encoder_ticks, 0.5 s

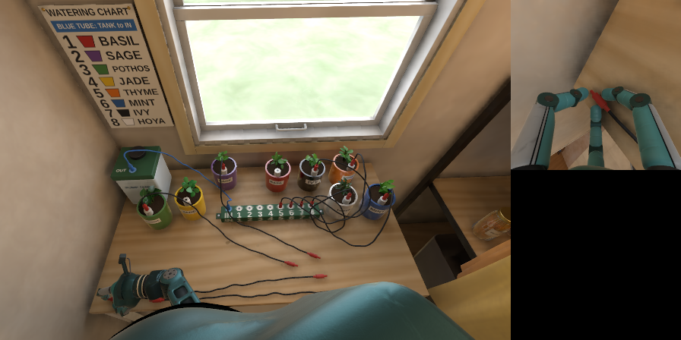R joints -2 7 55 104 -53 60, 500 179 19, 42 56 -72, -43 -57 -70, 25, tips 0 -22 152, 17 10 151, -17 10 151. Torso joints 746. Base. Head -40 52. Camera 85 -50 874, 48 -40 -78, -65 -76 0
2026,2132,2676,3234,1442,2734,25,0,-22,152,17,10,151,-17,10,151,746,0,0,2048,1591,2635

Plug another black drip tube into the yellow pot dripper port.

2024,2135,2664,3237,1443,2727,18,0,-16,152,15,9,152,-15,9,152,745,0,0,2048,1592,2635
